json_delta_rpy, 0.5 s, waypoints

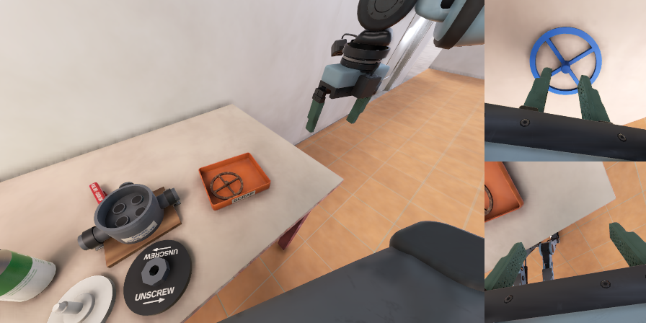R 468 -337 250, 0 0 -100, 0 -100 0, 110. L 353 599 59, 0 0 -100, -91 43 0, 36. Base. Camera 213 -25 462, 66 -22 -72, -31 -95 0

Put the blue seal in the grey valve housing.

{"right": {"position": {"x": 0.2, "y": 0.2, "z": 0.1}, "rotation": {"roll": -0.1, "pitch": -0.1, "yaw": 0.0}}, "left": {"position": {"x": -1.0, "y": 0.4, "z": -38.4}, "rotation": {"roll": 0.0, "pitch": 0.0, "yaw": 1.0}}, "base": {"forward": 0.1, "left": -0.7, "turn_left": 0.0}}
